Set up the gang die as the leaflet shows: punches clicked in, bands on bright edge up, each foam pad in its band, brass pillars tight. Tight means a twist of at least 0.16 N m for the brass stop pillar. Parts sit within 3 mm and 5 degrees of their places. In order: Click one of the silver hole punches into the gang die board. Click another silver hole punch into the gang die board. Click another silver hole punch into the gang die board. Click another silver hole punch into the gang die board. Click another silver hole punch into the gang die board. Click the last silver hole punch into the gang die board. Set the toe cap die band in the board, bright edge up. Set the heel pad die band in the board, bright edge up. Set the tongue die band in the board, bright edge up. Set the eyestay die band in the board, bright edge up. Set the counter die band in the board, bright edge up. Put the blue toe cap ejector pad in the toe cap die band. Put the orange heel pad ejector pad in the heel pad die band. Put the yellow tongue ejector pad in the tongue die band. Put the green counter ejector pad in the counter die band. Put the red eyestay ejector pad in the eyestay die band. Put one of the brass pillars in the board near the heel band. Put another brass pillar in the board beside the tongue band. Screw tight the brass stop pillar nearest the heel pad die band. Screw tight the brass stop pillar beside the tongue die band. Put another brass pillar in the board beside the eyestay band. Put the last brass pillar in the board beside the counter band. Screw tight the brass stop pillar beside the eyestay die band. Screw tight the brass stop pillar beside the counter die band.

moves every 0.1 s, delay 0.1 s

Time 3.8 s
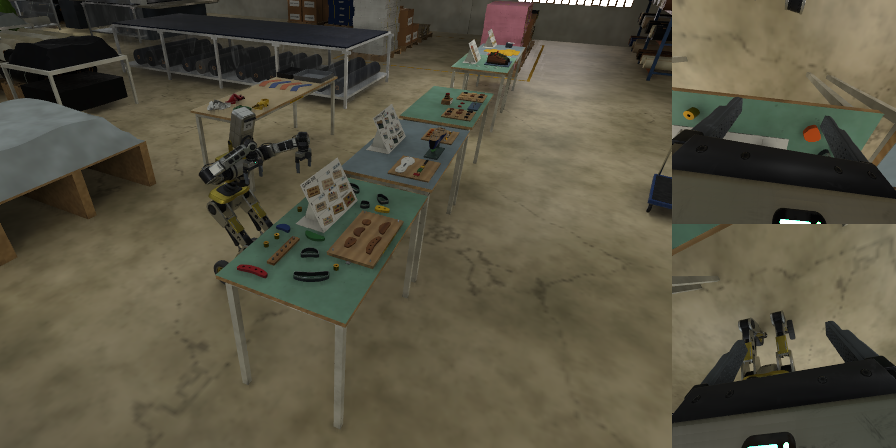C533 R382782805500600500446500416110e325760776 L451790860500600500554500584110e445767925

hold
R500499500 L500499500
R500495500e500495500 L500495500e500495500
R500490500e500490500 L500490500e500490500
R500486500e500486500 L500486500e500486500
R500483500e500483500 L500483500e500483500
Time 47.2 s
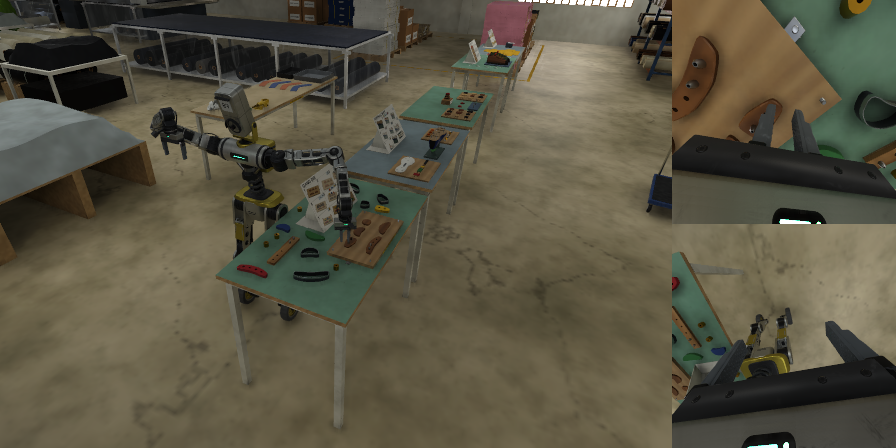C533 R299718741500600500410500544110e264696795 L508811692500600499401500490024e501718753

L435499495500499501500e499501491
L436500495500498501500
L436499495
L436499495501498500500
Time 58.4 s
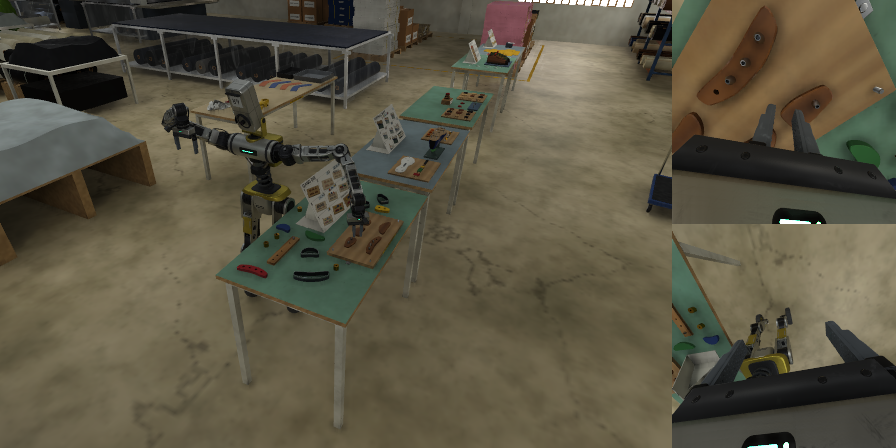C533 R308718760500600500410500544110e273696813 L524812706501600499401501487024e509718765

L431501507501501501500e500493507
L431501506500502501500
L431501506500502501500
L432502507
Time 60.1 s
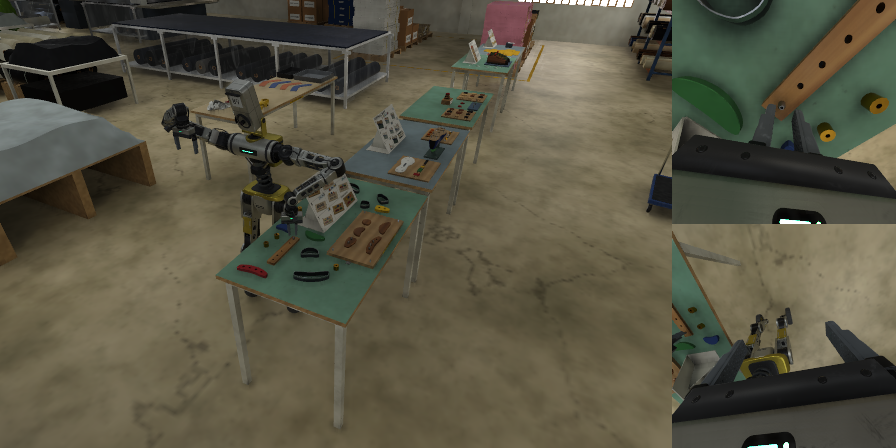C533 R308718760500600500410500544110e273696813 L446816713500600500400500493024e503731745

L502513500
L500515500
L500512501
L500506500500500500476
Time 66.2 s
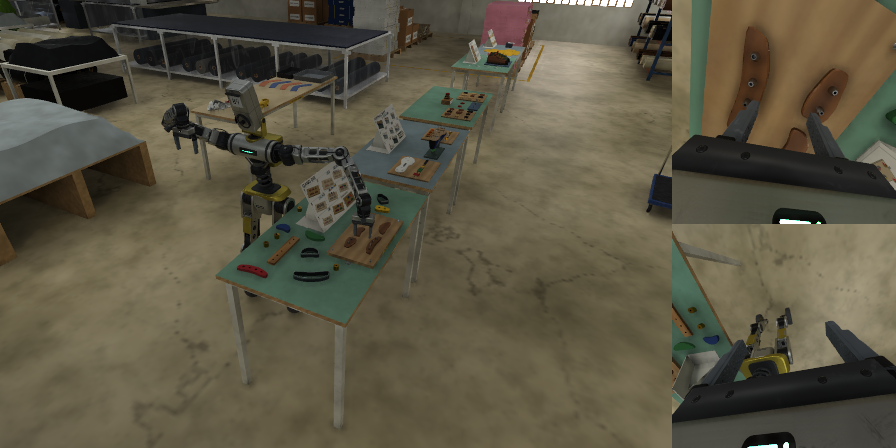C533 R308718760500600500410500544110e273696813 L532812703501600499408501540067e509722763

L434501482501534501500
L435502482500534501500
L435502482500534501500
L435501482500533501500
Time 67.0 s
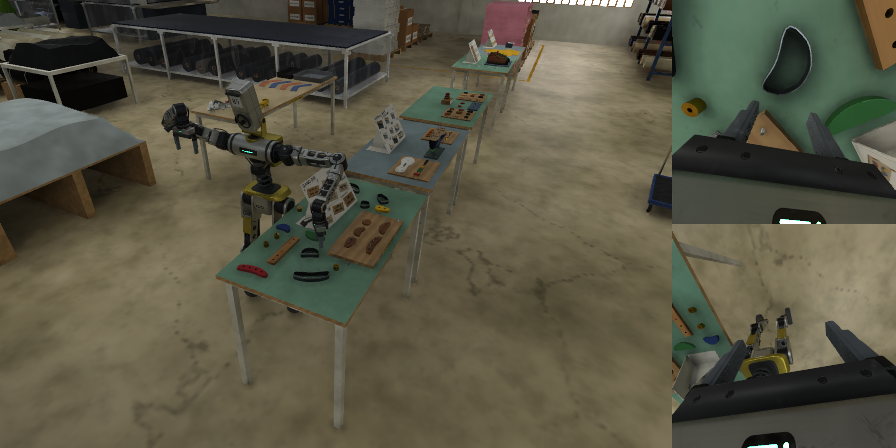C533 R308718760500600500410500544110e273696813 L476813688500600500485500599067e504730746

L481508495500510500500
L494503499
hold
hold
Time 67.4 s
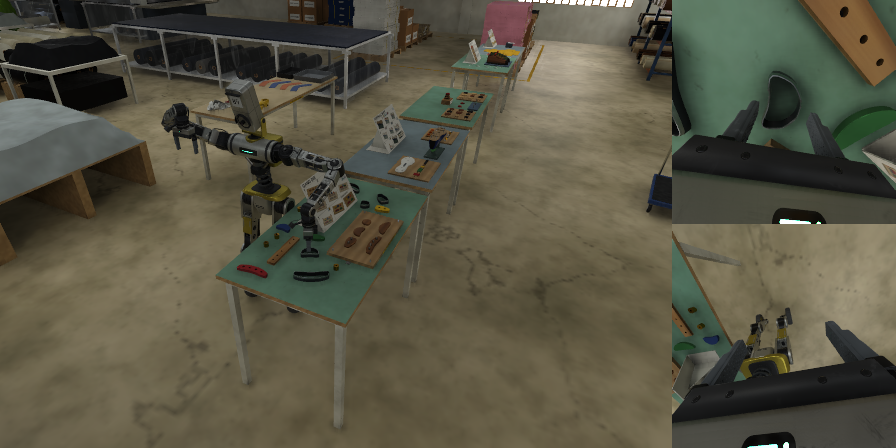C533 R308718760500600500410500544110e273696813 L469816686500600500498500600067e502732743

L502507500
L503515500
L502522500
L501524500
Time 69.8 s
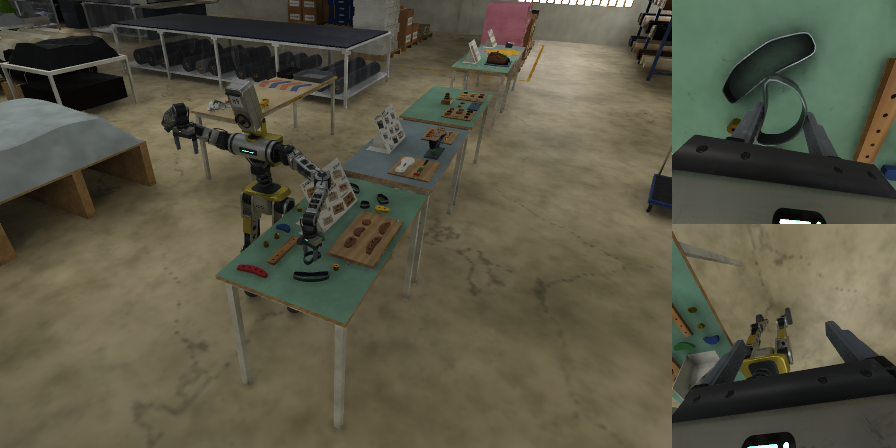C533 R308718759500600500410500544110e273696813 L473809653500600500426500567055e485740723

B477500511
B462499517
B451499522
R501499502 B446499524
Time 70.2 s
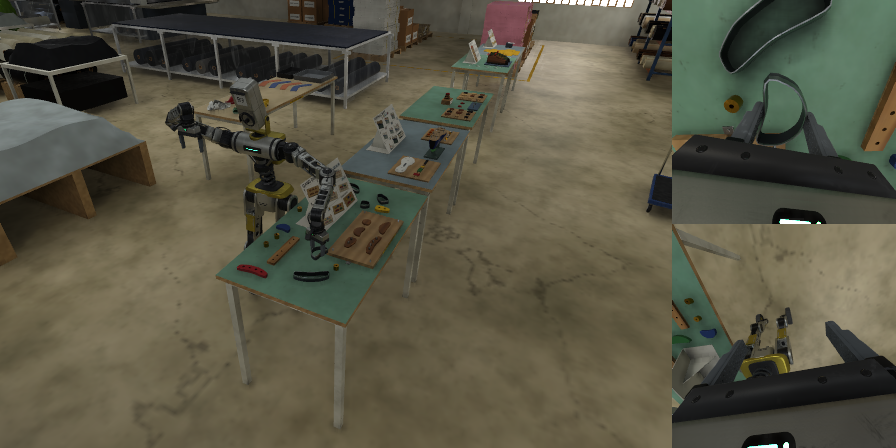C533 R317718769500600500408500540110e279696821 L487809670500600500423500564055e496740741

B447499523
B454499520
B467499515
B483500508
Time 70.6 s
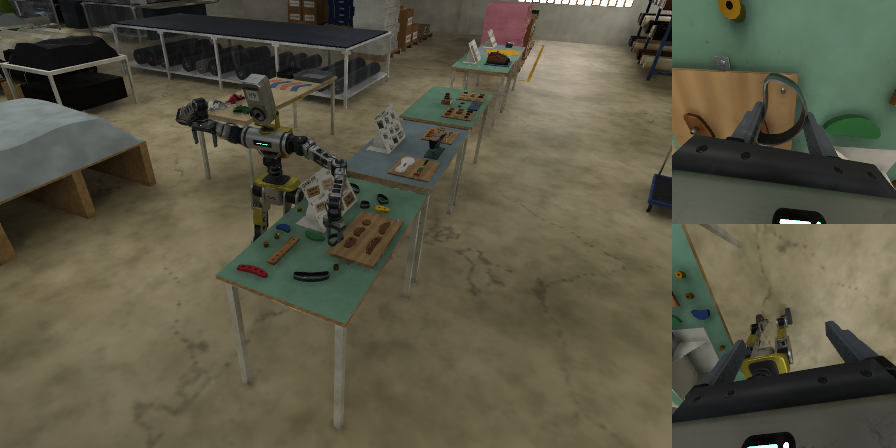C533 R329718783500600500406500534110e287696832 L504808695500600499419500559055e508740766

B493500508
B489500521
B477499539
L504498503 B467499550
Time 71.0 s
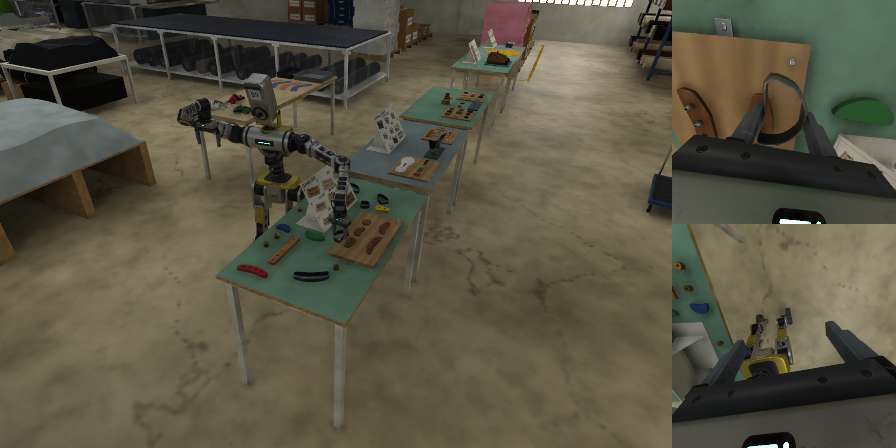C533 R334719782500600501404500528110e291696830 L515809706500600500416500554055e515740778

B466499550
R500500500 B473499541
B485499523
hold
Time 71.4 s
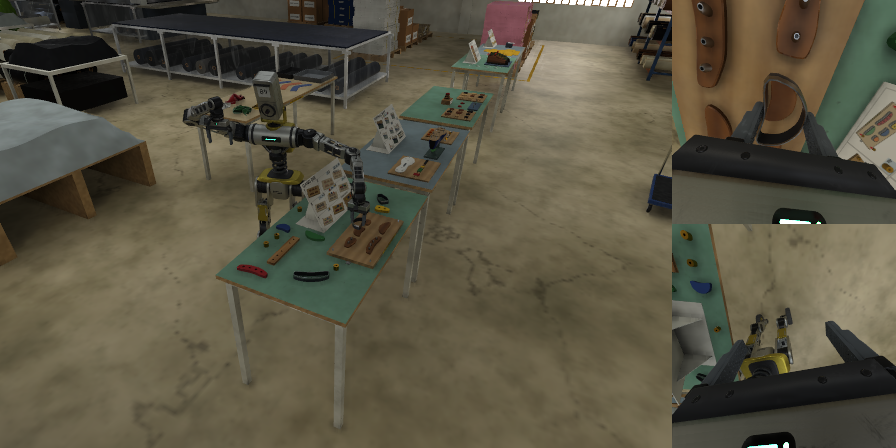C533 R347718787500600500401500516110e297696827 L535808733500600499410500543055e526740803

R498501499 L497500498
hold
L500499500
hold
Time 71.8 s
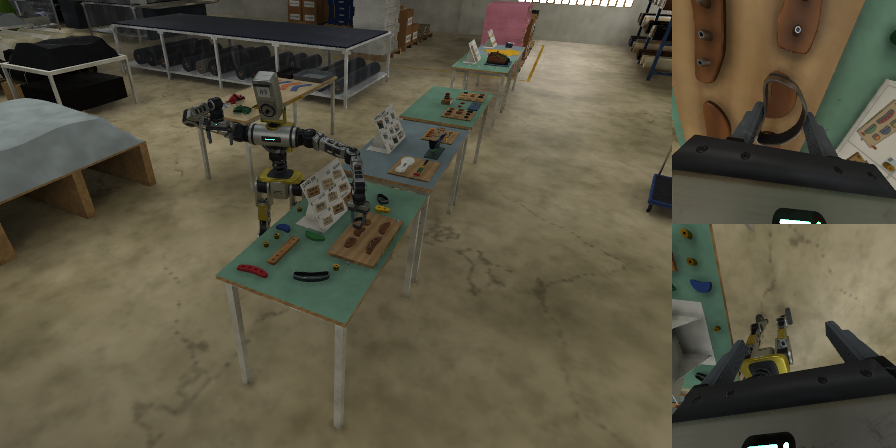C533 R346718786500600500401500516110e296696827 L534809732500600500410500543055e526740802

hold
hold
L499509499
L498518498
L499514498
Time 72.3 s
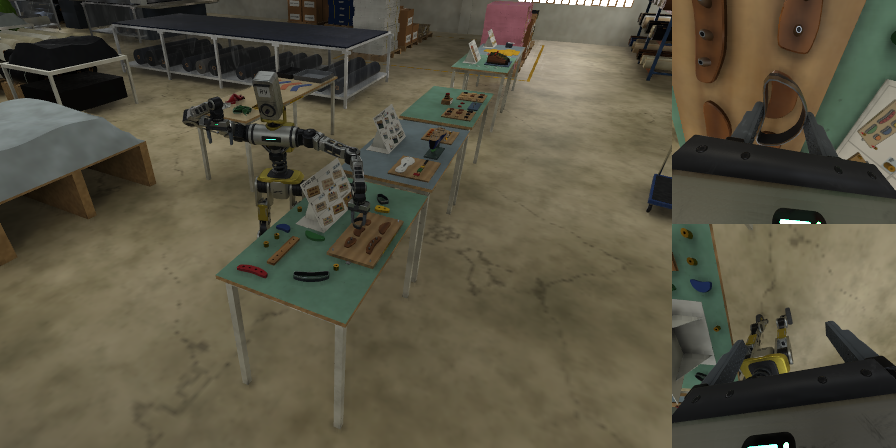C533 R346718787500600500401500516110e296696827 L534811731500600500410500543055e525742801

hold
hold
hold
hold
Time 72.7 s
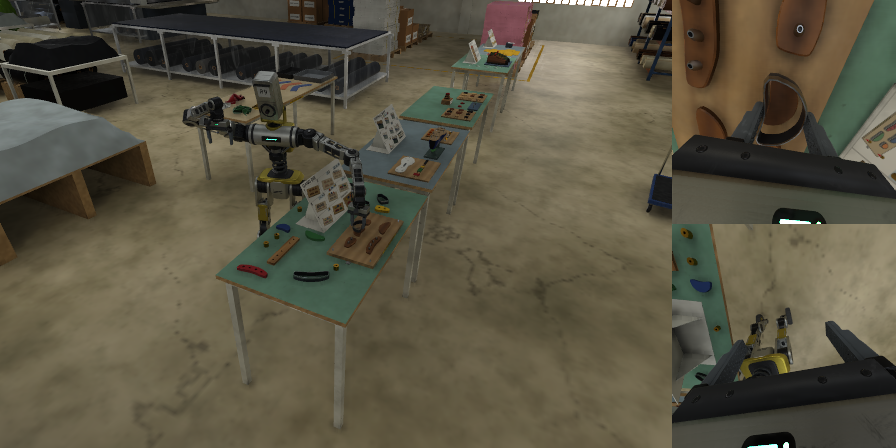C533 R346718787500600500401500516110e296696827 L534814731500600500410500543055e524742801

hold
L501508501500501500500
L501517501
L501519501
L500514500
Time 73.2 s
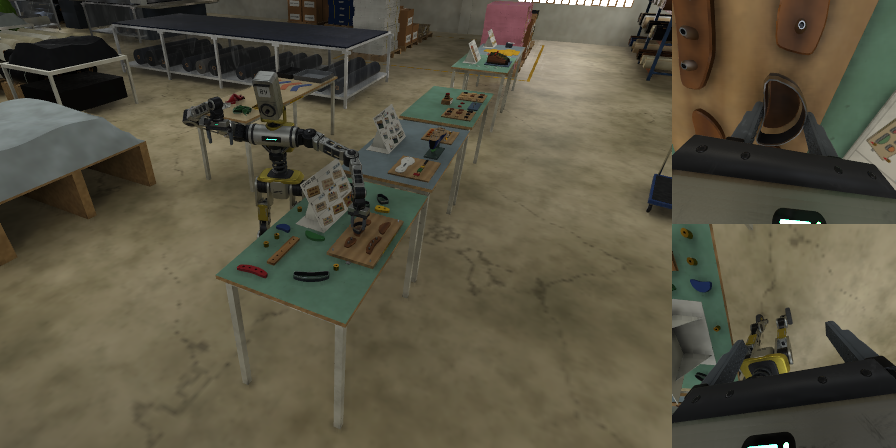C533 R346718787500600500401500516110e296696827 L534818731500600500410500544055e523745800

L500508500
L500505500500500500514
L500502500500500500508
hold
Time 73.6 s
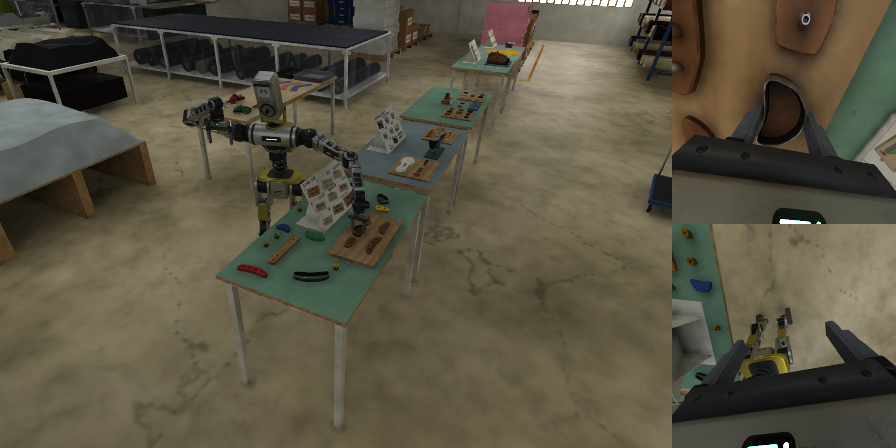C533 R346718787500600500401500516110e296696827 L534822731500600500410500544067e522746799

hold
L500497500
L500482500
L501468504500502500500
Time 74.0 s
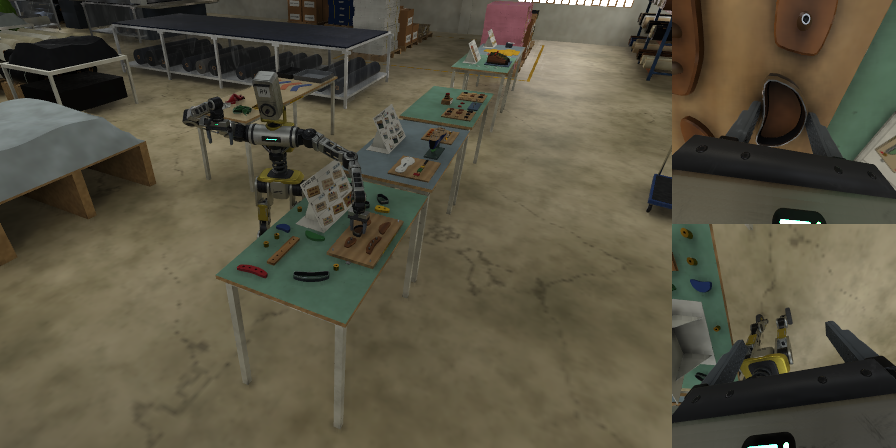C533 R346718787500600500401500516110e296696827 L534821731500600500410500544063e523744800

L504475521500511500500
L507491540500522500514
L509500552500529500500
L510501557501532500500
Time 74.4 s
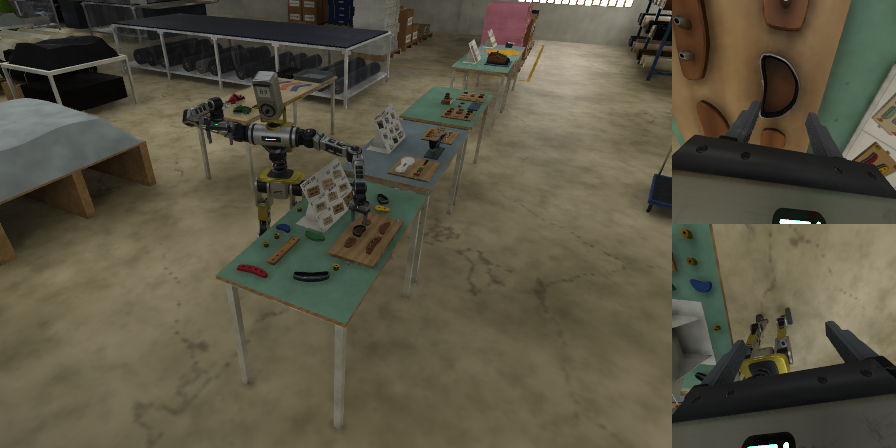C533 R346718787500600500401500516110e296696827 L536812743501600499422501563077e533737815

L510500559501533501500
L510500560500534501500
L510501560500533501500
L510500559501533500500e502476544
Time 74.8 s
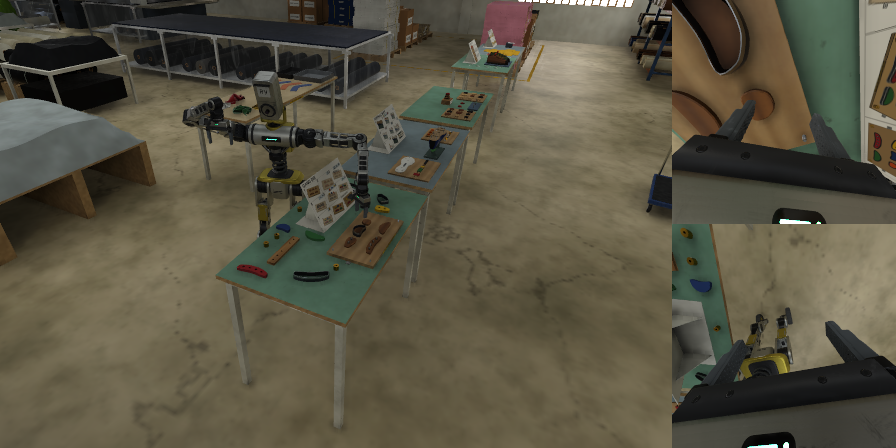C533 R346718787500600500401500516110e296696827 L540812768500600499462501593077e538725836

L510500558501533500500
L510501558500533501500
L510501557501532500500
L509502553501529500500
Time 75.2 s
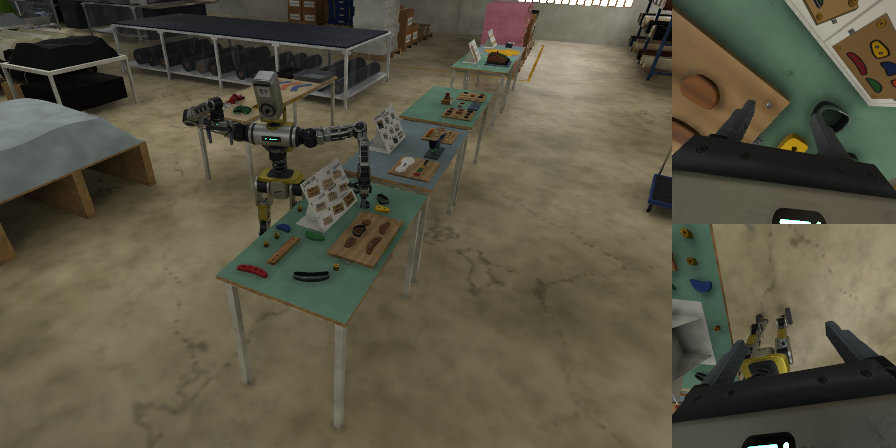C533 R346718787500600500401500516110e296696827 L545813794500600499511501599077e536715854

L507508541500523500500
L505512528500516500500
L503508514501508500500e499503505
hold
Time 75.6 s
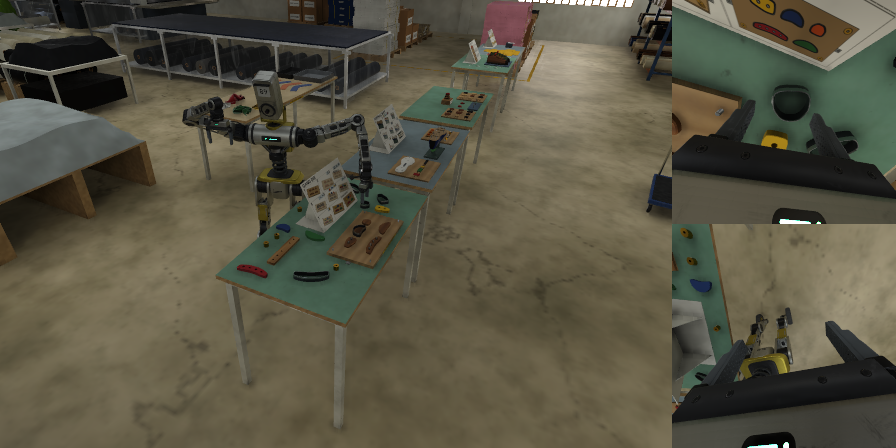C533 R346718787500600500401500516110e296696827 L547816810500600499540500592077e533712861

L500500500
L500500500500500500500
hold
hold
L501507500
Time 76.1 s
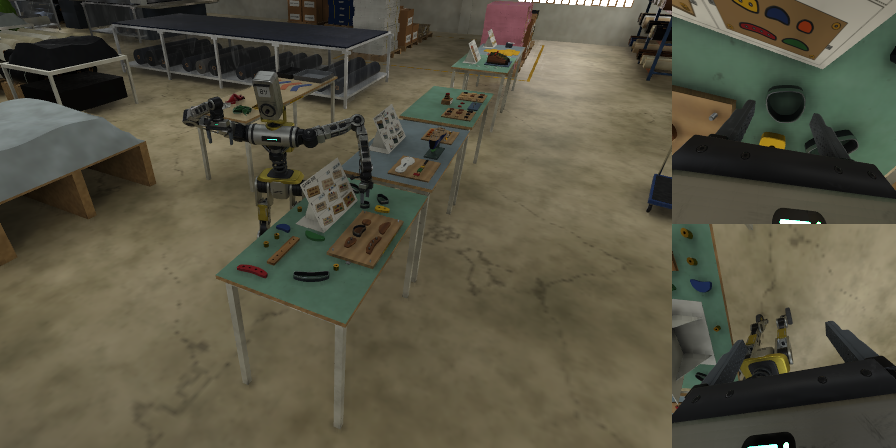C533 R346718787500600500401500516110e296696827 L547816810500600500541500591077e533713861

L503514500500501500500
L502521500
L501524500
L500517500
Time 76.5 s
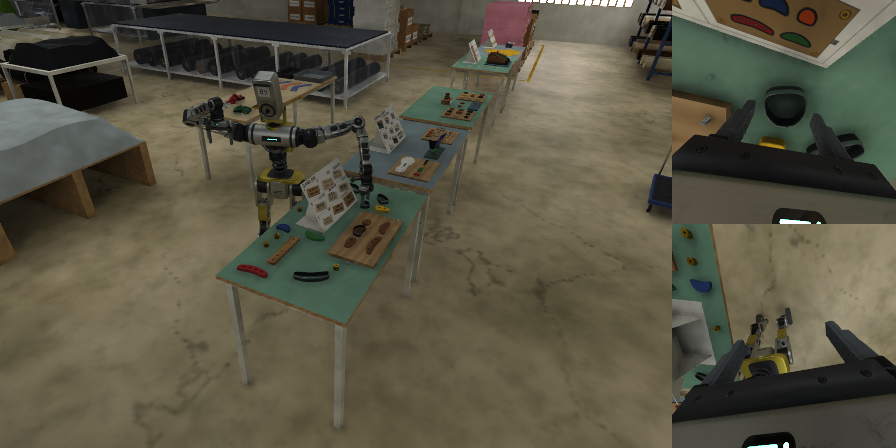C533 R346718787500600500401500516110e296696827 L548823810500600500542500591077e535716856

L500507500500500500480
L500502500
hold
L500500500
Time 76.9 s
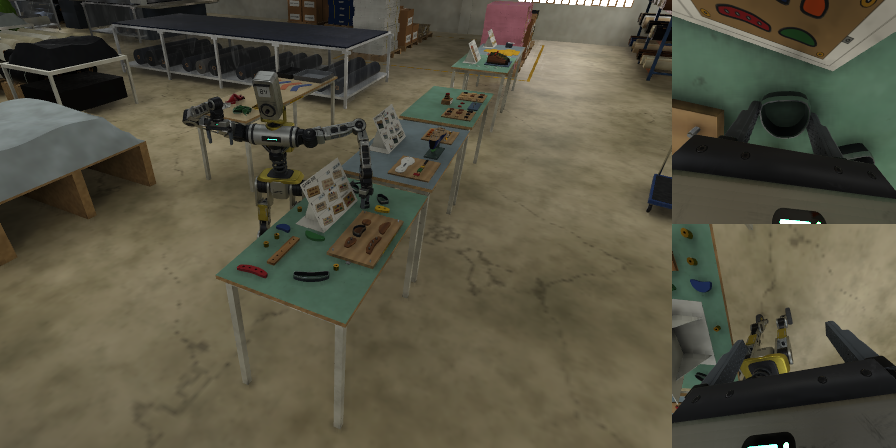C533 R346718787500600500401500516110e296696827 L548827810500600500542500591064e536717855

L500498500
L500486500
L500473498500497500490
L499471488500481500500
L499478476500464500500e501501496
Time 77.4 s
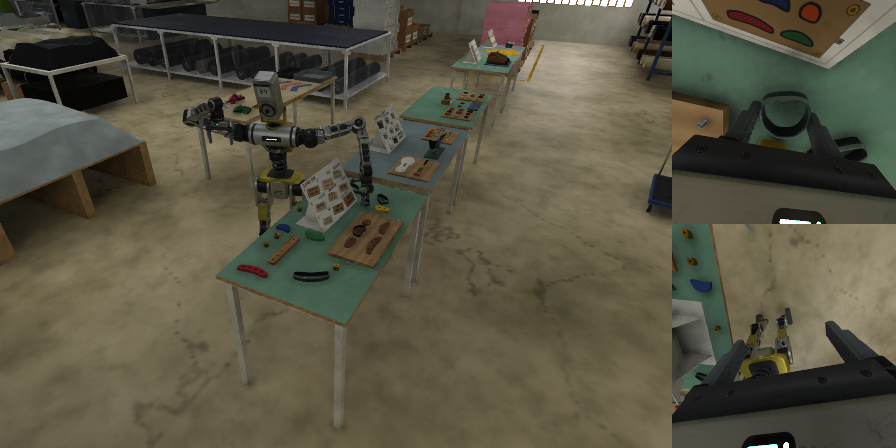C533 R346718787500600500401500516110e296696827 L548819809500600500537500593064e534713859

L499487469500455500500e504507487
L499493466500451500500e505508481
L499496466500448500500e505509479
L499497465500448500500e505512477
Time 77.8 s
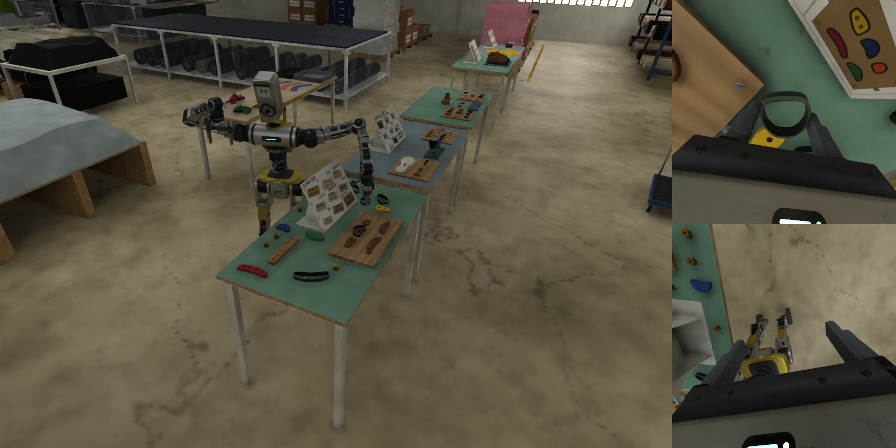C533 R346718787500600500401500516110e296696827 L548814796500600500469500595064e536717851

L499498465499449500500e504513477
L499498465499449500500e503514476
L499498466500448500500e502515475
L498497466500448500500e501516476
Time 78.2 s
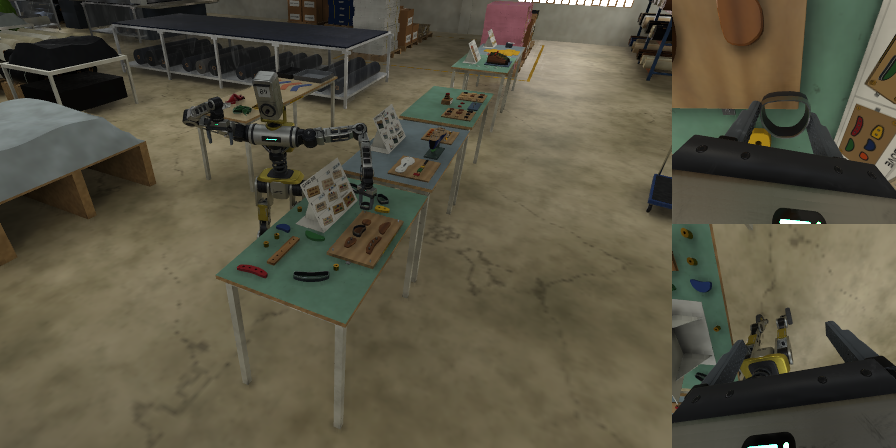C533 R346718787500600500401500516110e296696827 L547813780500600500411500546064e538723841

L498498466500449499500
L499498466500449499500
L499498466500448500500
L499499467499450500500
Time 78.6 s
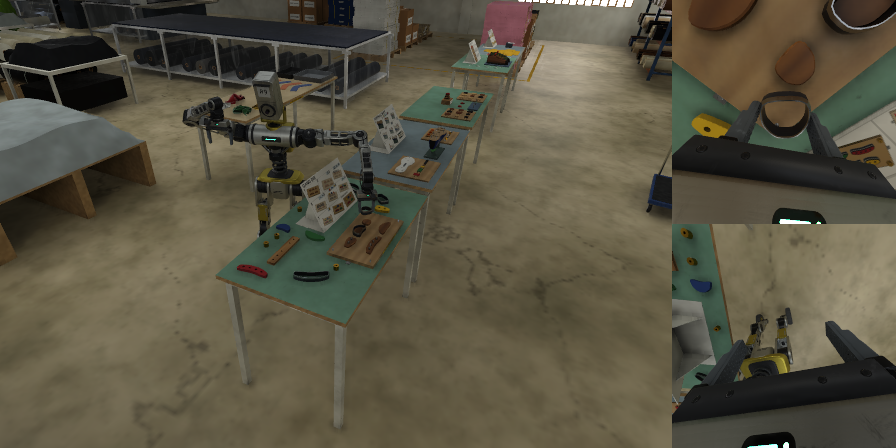C533 R346718787500600500401500516110e296696827 L547812765500600500404500471064e537730829

L499502473499460499500
L499506481500471499500
L500504490500484500500
L500501497
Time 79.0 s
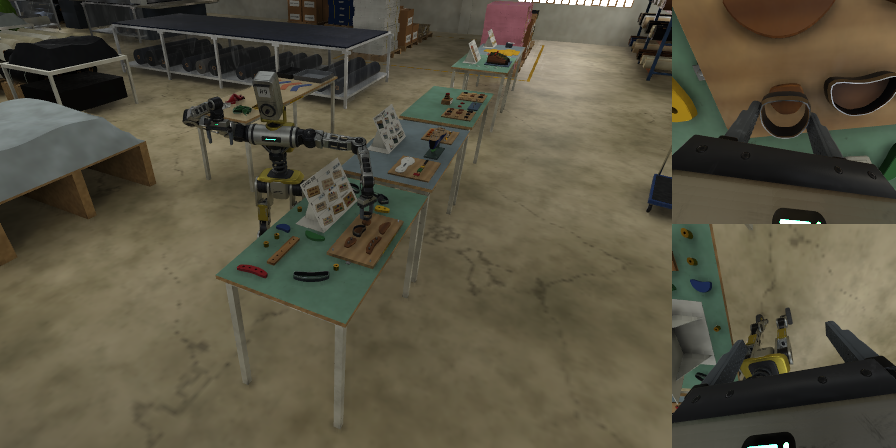C533 R346718786500600500401500516110e296696827 L546814755500600500433500426064e535735822

hold
hold
L501508501
L502516501
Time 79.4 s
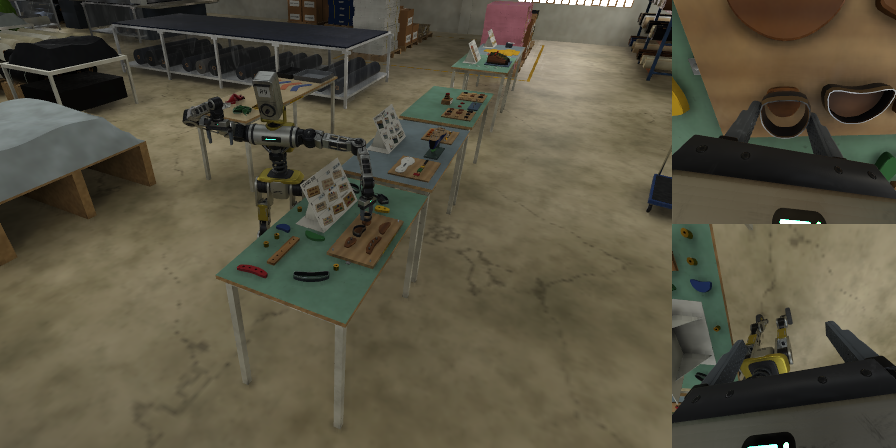C533 R346718787500600500401500516110e296696827 L547814755500600500434500425064e535735822

L501518501
L501514501
L500509500
L500505500500500500514
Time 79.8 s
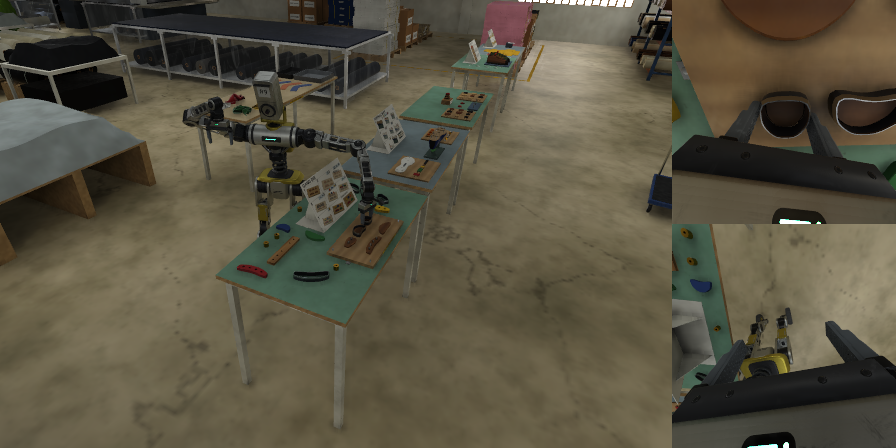C533 R346718787500600500401500516110e296696827 L547821755500600500434500425064e534737820

L500502500500500500508
hold
hold
L500498500
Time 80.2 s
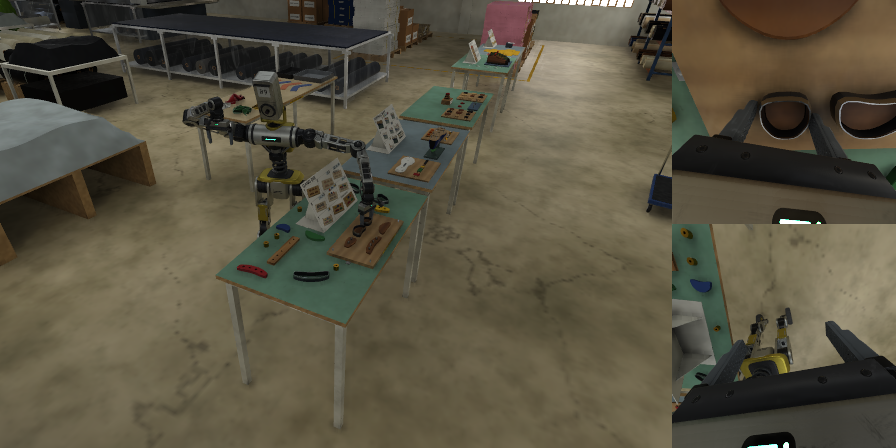C533 R346718787500600500401500516110e296696827 L547822755500600500434500425072e534737820

L500491500
L500482500
L500475500
L501473504500501500500
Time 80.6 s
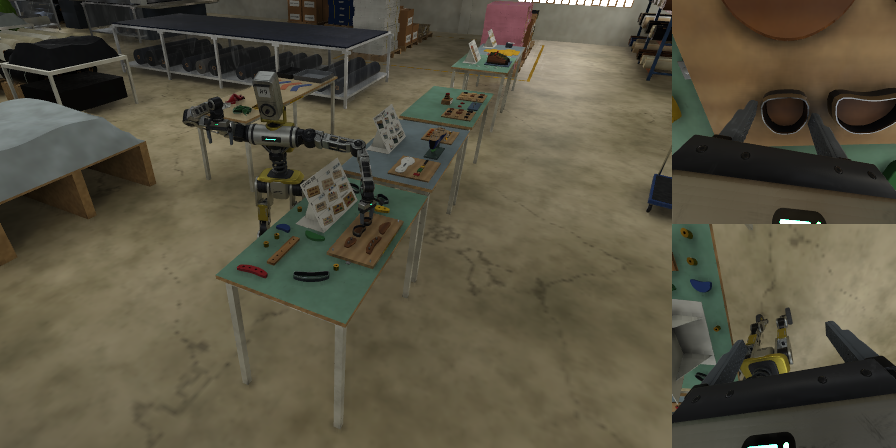C533 R346718787500600500401500516110e296696827 L547817755500600500434500425072e535735822

L510482522500505500500
L518495543500509500505
L524501557500511500500
L525501561500512500500e503476541
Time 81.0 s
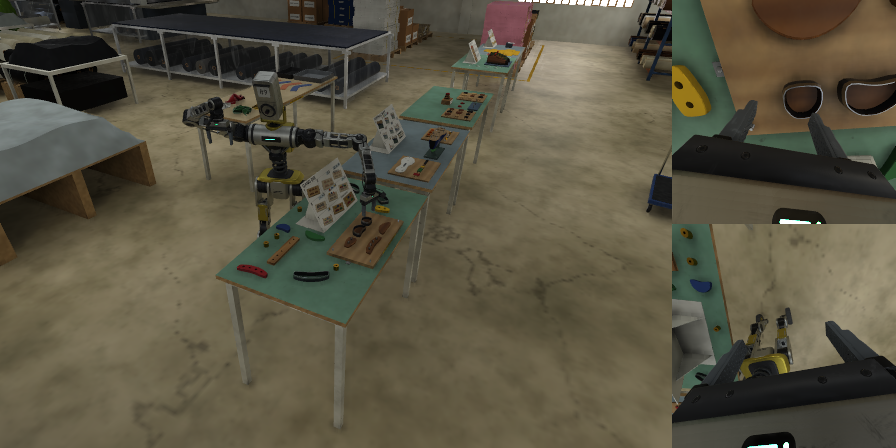C533 R346718787500600500401500516110e296696827 L552811768501600500428500431077e538726835

L526501561501513501497
L525502561500513501500
L526502562500513500507
L526501562500513500500e494488533
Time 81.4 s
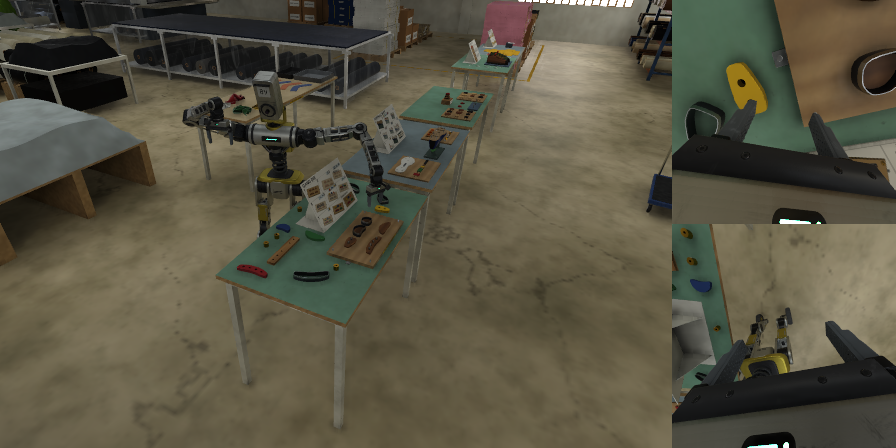C533 R346718786500600500401500516110e296696827 L563812795500600500416500446074e536716851

L526502560500512500500e494494530
L524504557501512500500e494498526
L519509546501510500500e496504519
L513513531500507500500
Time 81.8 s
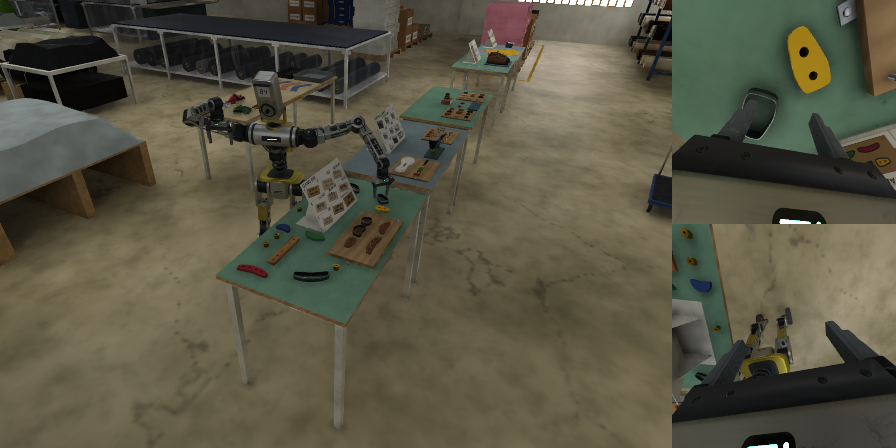C533 R346718787500600500401500516110e296696827 L574813820500600500407500462074e534716863

L507510516
hold
hold
hold
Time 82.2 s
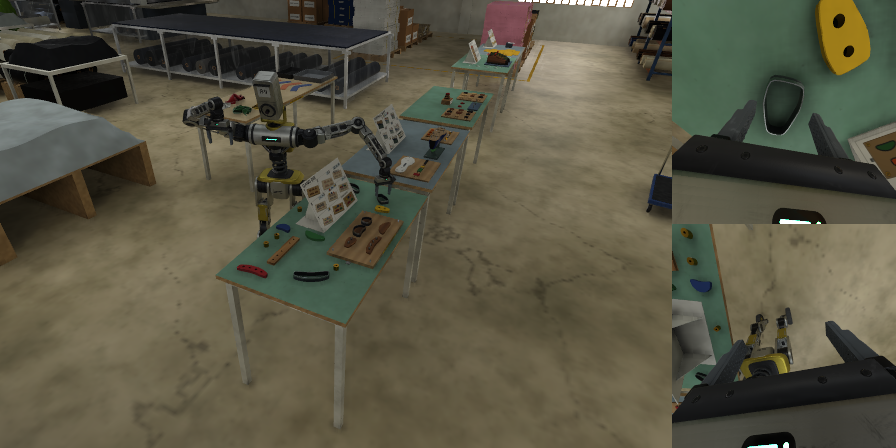C533 R346718787500600500401500516110e296696827 L577816826500600500406500466074e534717864

hold
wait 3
L500500499
hold
hold
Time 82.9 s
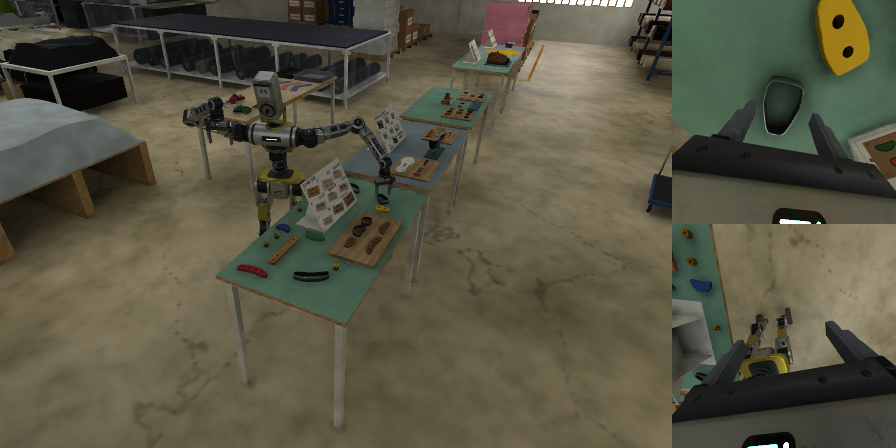C533 R346718787500600500401500516110e296696827 L576816826500600500406500466074e534717864

hold
L501506501
L502514502500501500500
L501521501
L500524500
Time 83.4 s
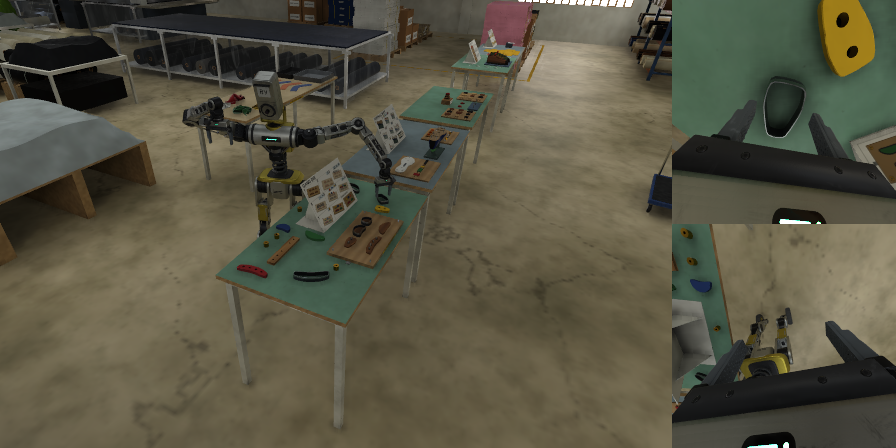C533 R346718787500600500401500516110e296696827 L577820826500600500406500467074e535720862

L500517500
L500508500500500500480
L500502500
hold
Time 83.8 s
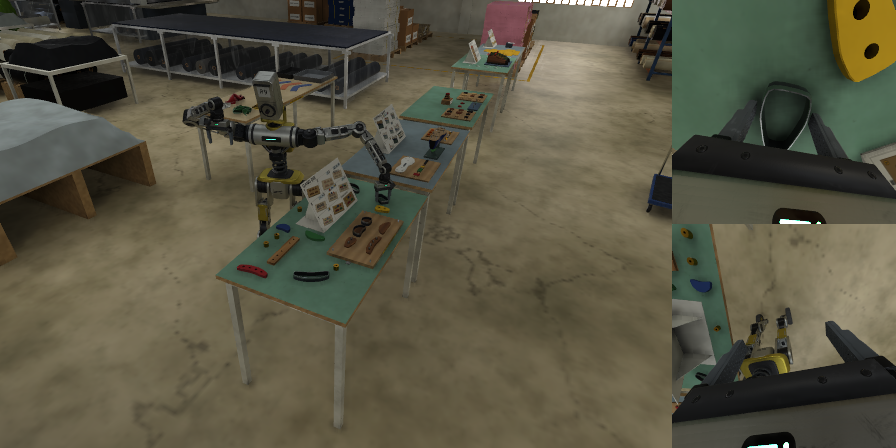C533 R346718787500600500401500516110e296696827 L577826826500600500406500467062e536722859

hold
L500498500
L500486500500500500490
L500473500500497500500
L498473497500483500500e495484508
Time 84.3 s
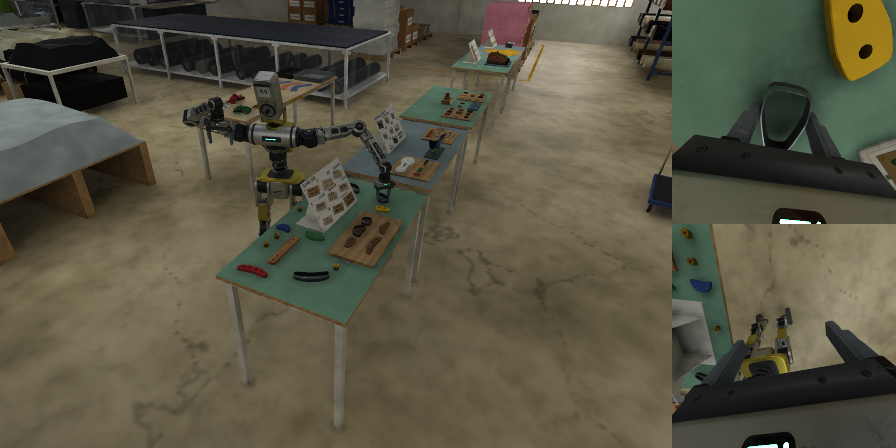C533 R346718787500600500401500516110e297696827 L577821826500600500406500465061e535719862

L496480494500468500500e497487502
L495487491500458500500e498486496
L494490491500454500500e500488492
L494493491500453500500e500490491
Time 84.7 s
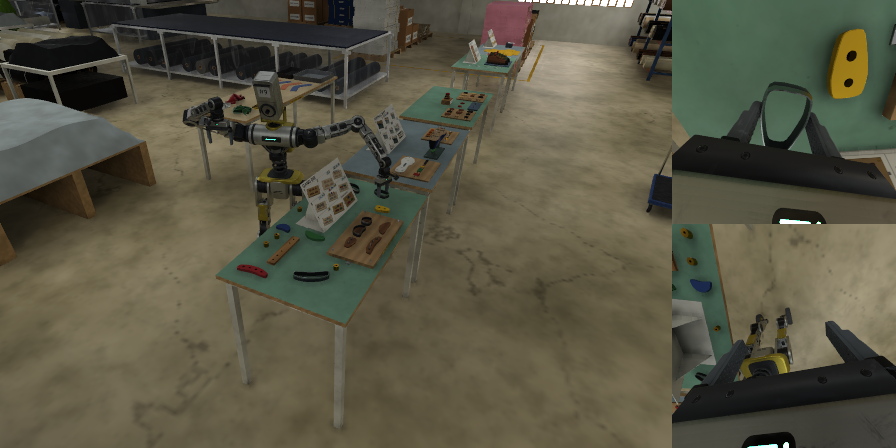C533 R346718787500600500401500516110e297696827 L575814823500600500440500420061e534713861

L495495491500452500500e500491490
L494495490500452500500e500491489
L494495490500453500500
L494495491500453500500
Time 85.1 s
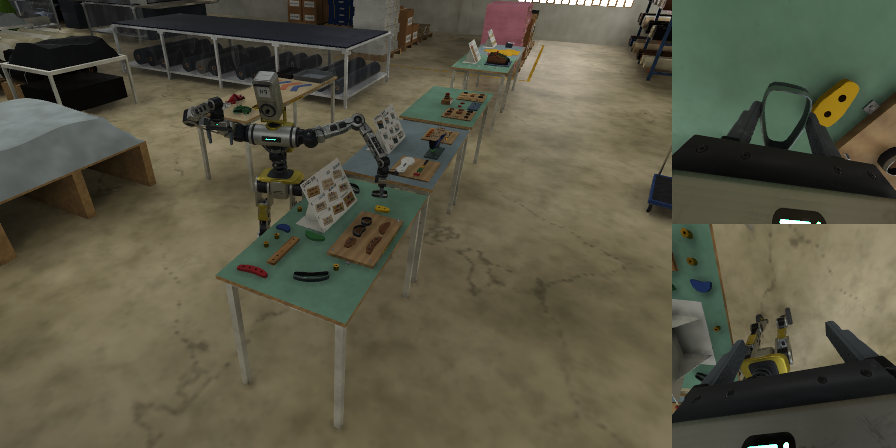C533 R346718787500600500401500516110e297696827 L573812819500600500508500400061e534709856

L494495491500452500500
L495495491500452501500
L495496491500453501500e499493490
L495496491500453500500e499493491
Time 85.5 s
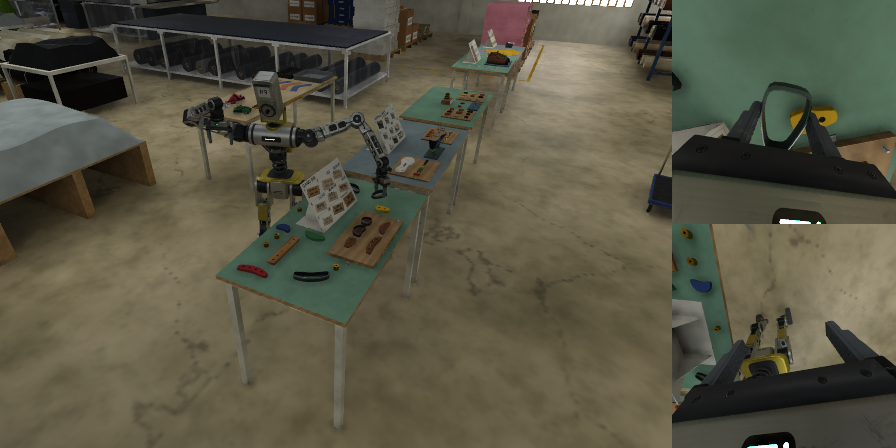C533 R346718786500600500401500516110e297696827 L570810815500600500571500430061e533705851

L494496491500454500500e498492490
L495496493500462500500e498493490
L497496495500472500500e498495493
L498497497500485500500
